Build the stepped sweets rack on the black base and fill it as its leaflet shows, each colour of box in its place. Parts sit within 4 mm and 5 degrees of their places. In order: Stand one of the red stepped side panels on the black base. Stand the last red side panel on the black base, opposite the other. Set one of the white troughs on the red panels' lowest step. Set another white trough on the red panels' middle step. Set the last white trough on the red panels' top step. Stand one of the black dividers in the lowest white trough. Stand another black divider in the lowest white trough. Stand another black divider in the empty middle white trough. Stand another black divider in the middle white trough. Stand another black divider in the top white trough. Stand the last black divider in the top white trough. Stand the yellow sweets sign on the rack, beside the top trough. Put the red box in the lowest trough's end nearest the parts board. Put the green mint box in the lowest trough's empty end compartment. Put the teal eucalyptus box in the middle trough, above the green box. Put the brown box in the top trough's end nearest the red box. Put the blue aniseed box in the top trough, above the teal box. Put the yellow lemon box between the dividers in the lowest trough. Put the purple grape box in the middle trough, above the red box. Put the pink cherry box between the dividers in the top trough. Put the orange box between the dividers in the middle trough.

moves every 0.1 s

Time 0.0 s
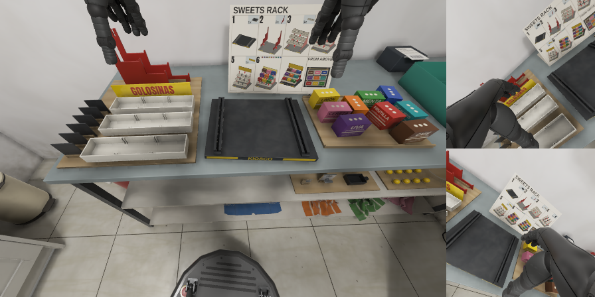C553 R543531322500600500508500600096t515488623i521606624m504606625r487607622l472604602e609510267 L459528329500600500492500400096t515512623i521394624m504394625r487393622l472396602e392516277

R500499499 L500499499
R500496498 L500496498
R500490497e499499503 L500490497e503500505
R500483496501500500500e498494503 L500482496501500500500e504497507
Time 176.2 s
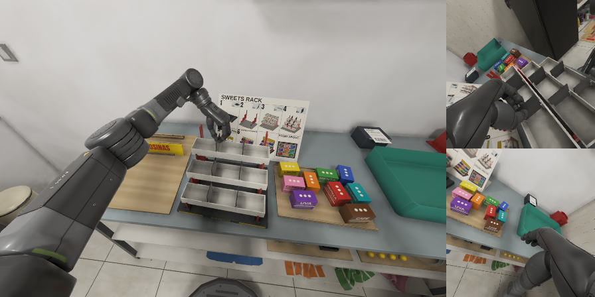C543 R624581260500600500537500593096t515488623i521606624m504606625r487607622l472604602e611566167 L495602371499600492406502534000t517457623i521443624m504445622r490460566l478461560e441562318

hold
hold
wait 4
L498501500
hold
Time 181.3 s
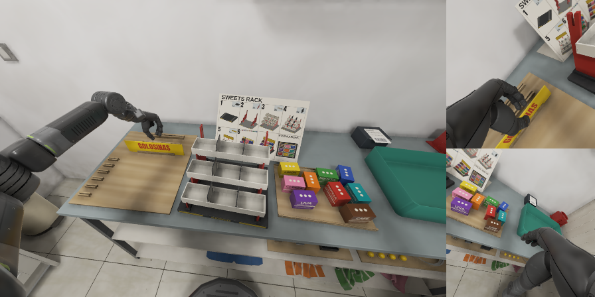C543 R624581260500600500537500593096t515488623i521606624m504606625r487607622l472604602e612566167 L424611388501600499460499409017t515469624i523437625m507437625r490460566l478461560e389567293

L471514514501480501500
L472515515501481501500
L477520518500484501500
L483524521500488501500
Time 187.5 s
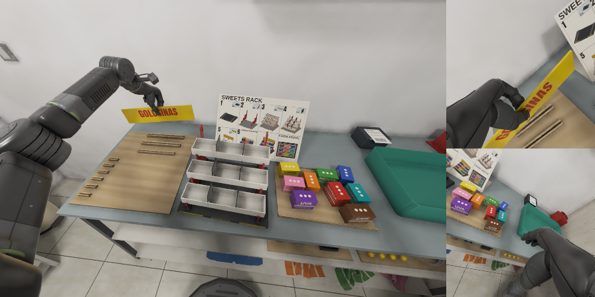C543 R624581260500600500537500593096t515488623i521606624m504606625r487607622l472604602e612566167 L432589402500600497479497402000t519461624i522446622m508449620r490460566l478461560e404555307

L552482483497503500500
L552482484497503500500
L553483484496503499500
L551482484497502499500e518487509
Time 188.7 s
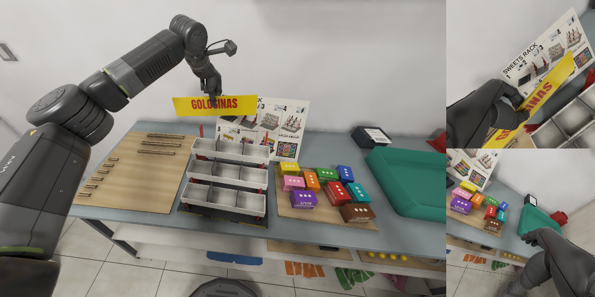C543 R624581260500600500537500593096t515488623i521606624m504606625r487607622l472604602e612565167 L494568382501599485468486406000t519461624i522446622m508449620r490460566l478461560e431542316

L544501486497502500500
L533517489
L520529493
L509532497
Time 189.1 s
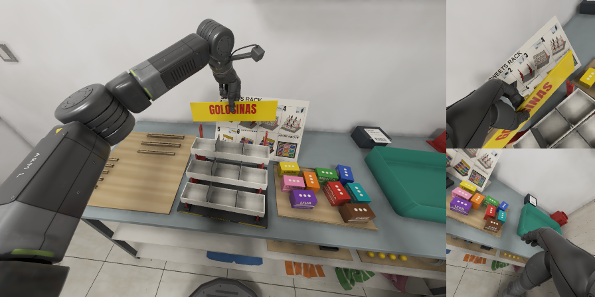C543 R624581260500600500537500593096t515488623i521606624m504606625r487607622l472604602e611565167 L508573378500598482466483407000t519461624i522446622m508449620r490460566l478461560e439544318

L502523500
L499511500
hold
hold
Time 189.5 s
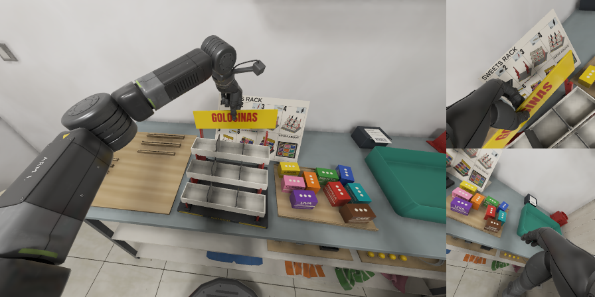C543 R624581260500600500537500593096t515488623i521606624m504606625r487607622l472604602e611565167 L509579377500598482467484407000t519461624i522446622m508449620r490460566l478461560e439548318

hold
hold
L499500501
L499497501502502501500
L499492501505504503500
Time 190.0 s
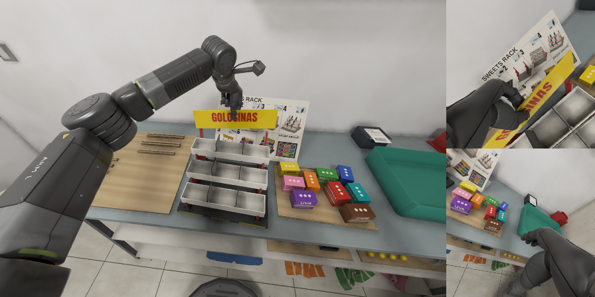C543 R624581260500600500537500593096t515488623i521606624m504606625r487607622l472604602e611565167 L509579377499599484465485408000t519461624i522446622m508449620r490460566l478461560e439548318

L499493502506505504500
L499501502506505504500
L499507501504504503500
hold
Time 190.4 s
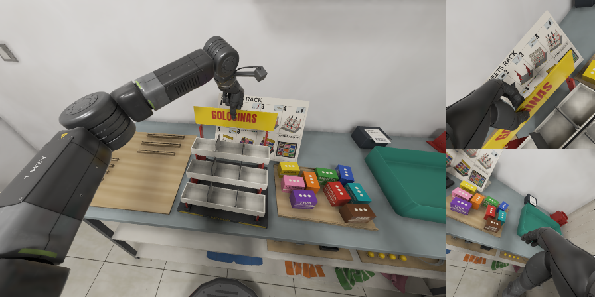C543 R624581260500600500537500593096t515488623i521606624m504606625r487607622l472604602e611565167 L509579378493599491460489409000t519461624i522446622m508449620r490460566l478461560e438547318

hold
hold
L499500500500500500500
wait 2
L498502501501500500500
L498504501
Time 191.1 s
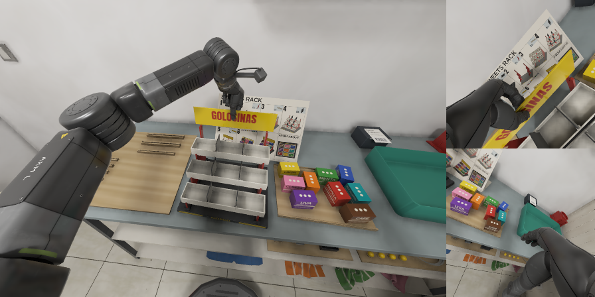C543 R624581260500600500537500593096t515488623i521606624m504606625r487607622l472604602e611565167 L509580378493599492460490409000t519461624i522446622m508449620r490460566l478461560e438548318

L498507500
L499509500
L499512500e498504500
L499514501e498503500
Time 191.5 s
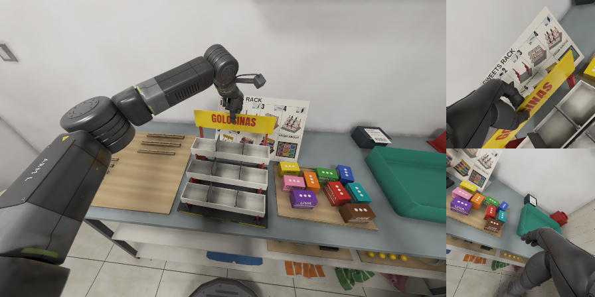C543 R624581260500600500537500593096t515488623i521606624m504606625r487607622l472604602e611566167 L509584378493599492460490409000t519461624i522446622m508449620r490460566l478461560e437550318

L499514501
L499511500
L499505500
hold
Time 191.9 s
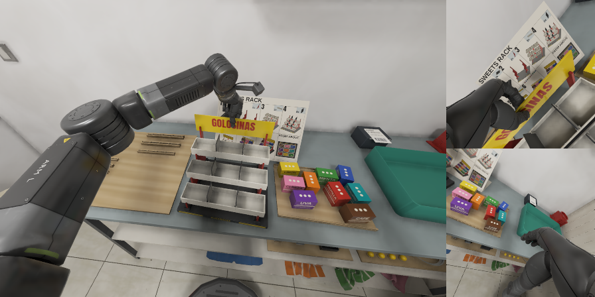C543 R624581260500600500537500593096t515488623i521606624m504606625r487607622l472604602e611566167 L509588378493599492460490409000t519461624i522446622m508449620r490460566l478461560e436551318

hold
Lt496511499i500494500m501491503
Lt497508499i499494500m501490504
Lt498508498i498494500m500489505
Lt498510499i499491501m500491503
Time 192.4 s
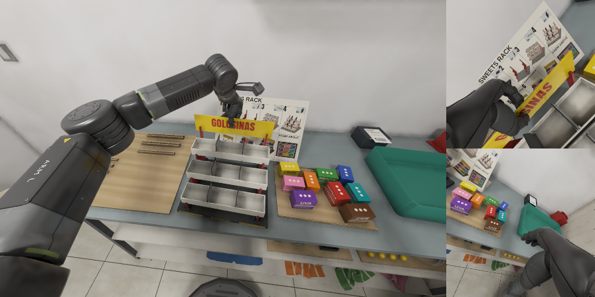C543 R624581260500600500537500593096t515488623i521606624m504606625r487607622l472604602e611566167 L509588378493599492460490409013t516468623i522441622m508439623r490460566l478461560e436551318

Lt498505501i500496502m498497502
Lt498501502i500500502m497500501
Li500504500
Li500501501m498502500
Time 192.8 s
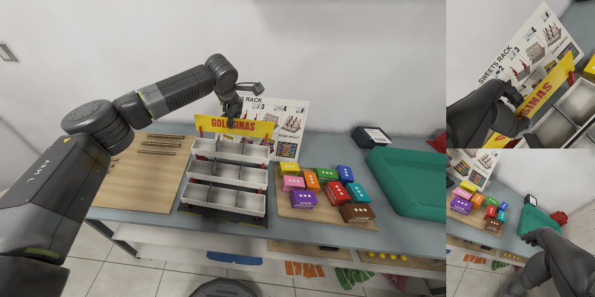C543 R624581260500600500537500593096t515488623i521606624m504606625r487607622l472604602e611566167 L509588378493599492460490409020t514472624i521438624m505437625r490460566l478461560e436551318

Lt499499500
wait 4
L498500500
hold
hold
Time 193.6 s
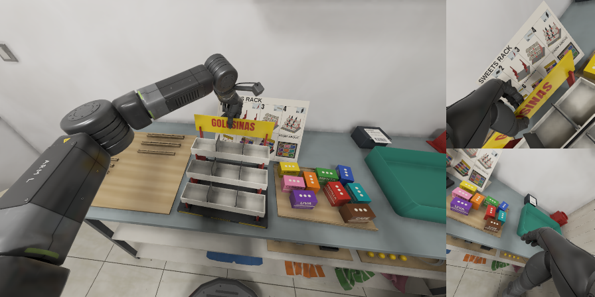C543 R624581260500600500537500593096t515488623i521606624m504606625r487607622l472604602e611566167 L509588378493599492460490409018t513471624i521438625m504438625r490460566l478461560e436551318

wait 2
Ri499500500m500493500r500499500
Ri497500500m500467494r500480501l501492504
Ri495500500m501445473r501448487l503463506
Ri495500500m502450457r502438457l507439486
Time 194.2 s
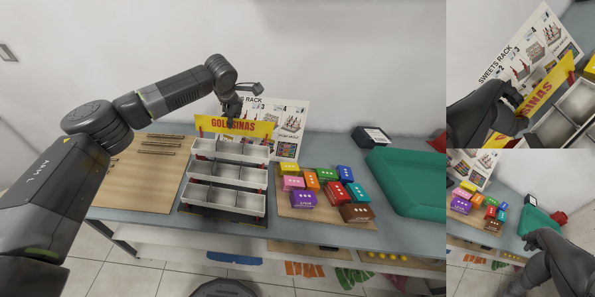C543 R624581260500600500537500593085t515488623i518605624m504571617r488581621l473591608e611566167 L509588378493599492460490409018t513471624i521438625m504438625r490460566l478461560e436551318

Rm502473461r502459447l506447460
Rm501492479l505474456
Rm500498493r501499488l501497474
Rm500499495r500500498l500500492
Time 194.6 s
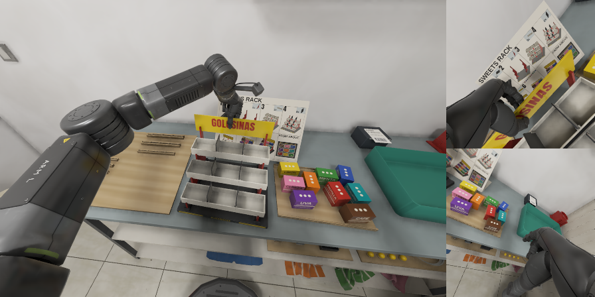C543 R624581260500600500537500593072t515488623i515605624m506544579r490540569l479539565e611566167 L509588378493599492460490409018t513471624i521438625m504438625r490460566l478461560e436551318

Rr500500498l500500498
Rr500501497l500500498
Rr500500498
Rr500500498l500500498
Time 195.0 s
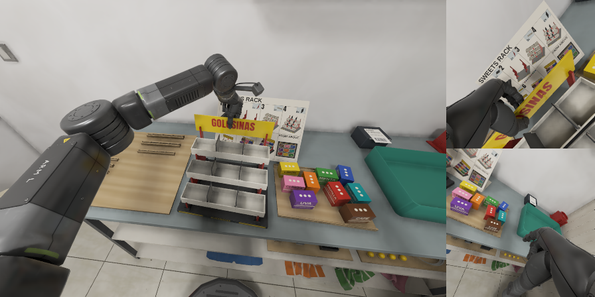C543 R624581260500600500537500593072t515488623i515605624m506543575r490541567l479539562e611566167 L509588378493599492460490409018t513471624i521438625m504438625r490460566l478461560e436551318

R500499503t500503501i500491502l500500498 L498497501
R502497514t500509502i500486502 L498486501
R502498526500502500500t500511501i500484501 L499472500
R499506538501507499500t500511500i500488500 L499457495
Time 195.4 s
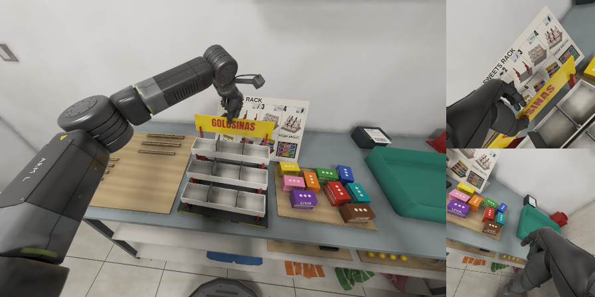C543 R625580267500600500538500592054t515498625i515589626m506543575r490540566l478539560e616563171 L509581378493599492460490409018t513471624i521438625m504438625r490460566l478461560e437549318

R496517543502514497500t500510500i500496500e529484532 L495450489
R492525544502518496500t500507500e532487540 L483455477500499500500
R490527544502520496500t500512500i501486499m500500498r500500499l501500499 L470467467500497500500
R489527544503520496500t500501500i500498500m500500499r500500501 L458483462500495500500
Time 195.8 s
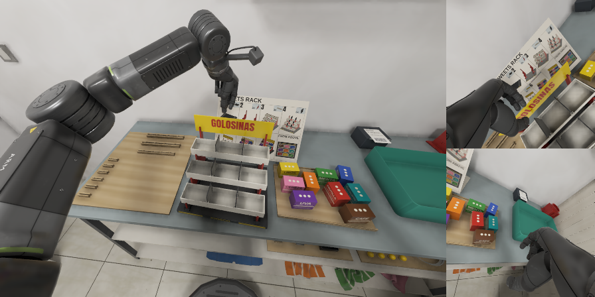C543 R622591284504600502559496580037t515509625i516580625m506543574r490540565l479539560e627558186 L501566368493600493462491408018t513471624i521438625m504438625r490460566l478461560e430541316

R489528544503521496500t500505500i500496500r500500501 L452495462500494500500
R490527543503521496500t500499500i500506500m500500501 L451503464500493500500e448503483
R491528544503521496500i500503500 L451505464501493500500
R491528544502520496500 L450506464500492500500
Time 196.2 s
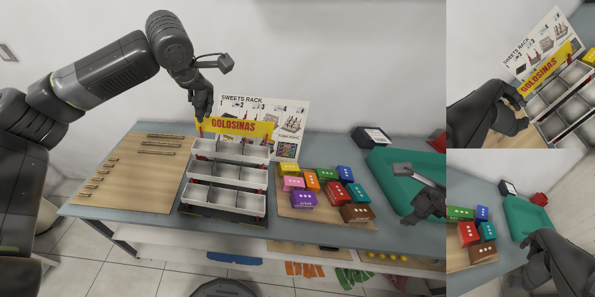C543 R619602301510599503579490561040t515509625i515584626m506543574r490540566l479539559e638554214 L483566353494600494471493405018t513471624i521438625m504438625r490460566l478461560e410542309

R491528543502520497500 L450506464500492500500
R491528543502520497500 L450505463500493499500
R491527542503520496500 L450506463500493499500
R490527542503520496500 L450506463500493500500
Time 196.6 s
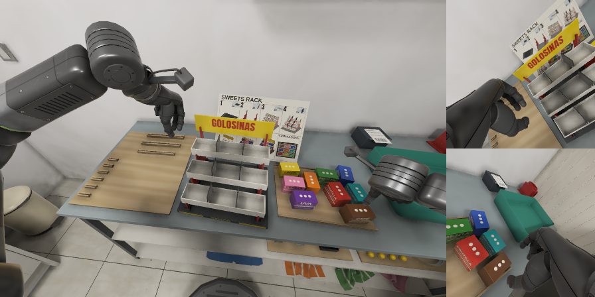C543 R616613318515599503592485537040t515509625i515585626m506543574r490540566l479539559e638558244 L464568339496600495481494402018t513471624i521438625m504438625r490460566l478461560e392545297

R490527543503520496500e479515566 L449506463500492500500
R491527542502520496500e474515562 L451505464500493500500
R492527540502519496500 L450506463500493499500
R493526531502515498500 L450505463501493500500
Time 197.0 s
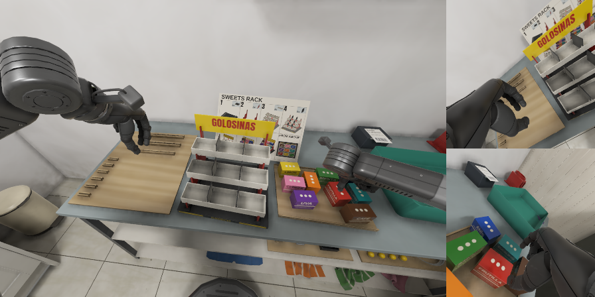C543 R613624334520598501597480511040t515509625i515585626m506543574r490540566l479539559e628564269 L445570324497600496491496401018t513471624i521438625m504438625r490460566l478461560e377548278

R495522520502509499500 L450505462501492500500
R498513508501504499500 L452505462500492500500
L453505462500493499500
L452505463500493500500
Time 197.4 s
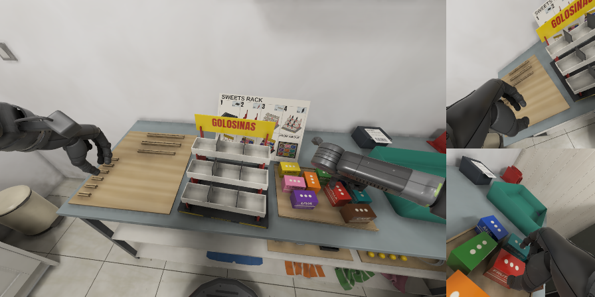C543 R612629338521598501598479505040t515509625i515585626m506543574r490540566l479539559e623568276 L426573310498600497501497400018t513471624i521438625m504438625r490460566l478461560e366552250

L452504463501493500500e494511416
L452505464501493500500e503516417
L452505464501493499500
L452505465501492499500
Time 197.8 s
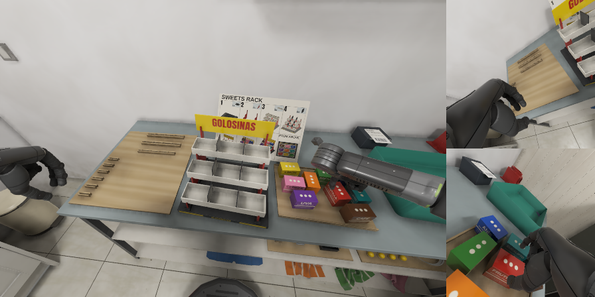C543 R612629338521598501598479505040t515509625i515585626m506543574r490540566l479539559e623568276 L407575295499600499510499401018t513471624i521438625m504438625r490460566l478461560e367557218

L452504464501492500500
L453505465500493500500e528521441
L456506467500493500500e528523452
L465510475500495500500
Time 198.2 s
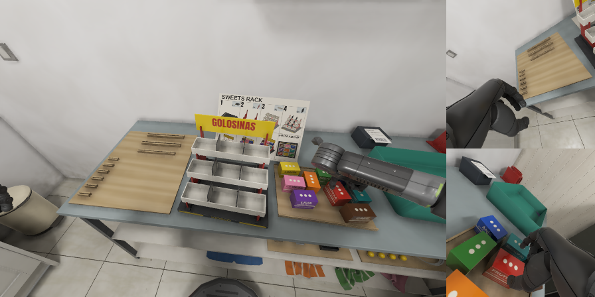C543 R612628338521598501598479505040t515509625i515585626m506543574r490540566l479539559e623568276 L389577282500600500520500402018t513471624i521438625m504438625r490460566l478461560e378565193

L478512484500497500500
L490509494
hold
hold
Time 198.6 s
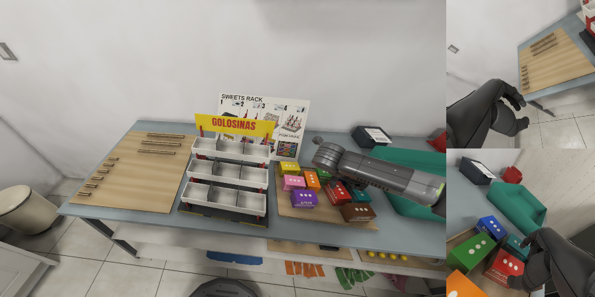C543 R612628338521598501598479505040t515509625i515585626m506543574r490540566l479539559e623568276 L385580278500600500522500402018t513471624i521438625m504438625r490460566l478461560e383569187

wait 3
L501499501
R501500501 L502499502
hold
R501500502
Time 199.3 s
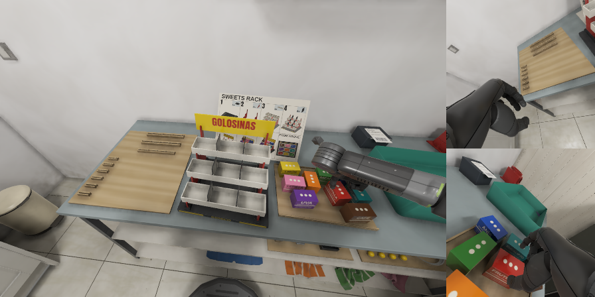C543 R612628338521598501598479505040t515509625i515585626m506543574r490540566l479539559e623568276 L386580279500600500522500402018t513471624i521438625m504438625r490460566l478461560e383568187

hold
hold
R501501501
R501508500
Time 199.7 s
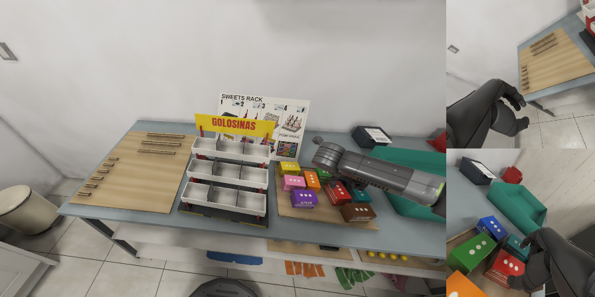C543 R612628338521598501598479505040t515509625i515585626m506543574r490540566l479539559e623568276 L386580279500600500522500402018t513471624i521438625m504438625r490460566l478461560e383568187

R501516500
R500522500e496506502
R500522501
R501517501
